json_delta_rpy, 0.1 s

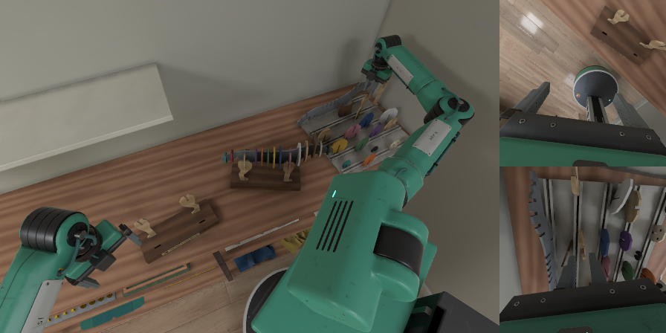R 306 -881 196, 0 0 -100, -98 20 0, 22. L 477 252 381, -1 0 -100, 0 -100 0, 110. Base. Camera 122 159 994, 37 -41 -83, -78 -62 -4

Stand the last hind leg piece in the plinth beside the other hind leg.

{"right": {"position": {"x": -0.2, "y": 0.4, "z": -8.2}}}
